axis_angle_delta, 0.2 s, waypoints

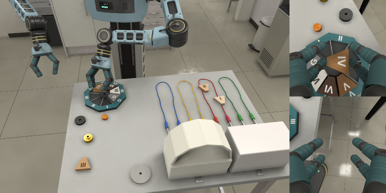R 441 -268 110, 52 21 -83, 36 -93 0, 52, tips 19 -34 131, 19 34 131, -19 34 131, -19 -34 131. L 476 -18 85, 61 -12 -78, -19 -98 0, 41, tips 19 29 131, 19 -29 131, -19 -29 131, -19 30 132. Base. Camera 1199 296 786, -69 -10 -71, -13 99 -1

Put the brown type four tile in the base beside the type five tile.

right position: 0.0 0.1 0.0; rotation: -0.27 -0.80 0.54 0.6; gripper: 5.2; thumb: 0.0 0.0 0.0; index: 0.0 0.1 0.0; middle: 0.0 -0.1 0.0; ring: 0.0 0.0 0.0
left position: -2.7 -3.1 -0.8; rotation: 0.00 0.06 -1.00 10.0; gripper: 4.1; thumb: 0.0 0.0 0.0; index: 0.0 0.0 -0.1; middle: 0.0 0.4 0.0; ring: 0.0 -0.6 -0.1
base: 0.0 0.0 0.0
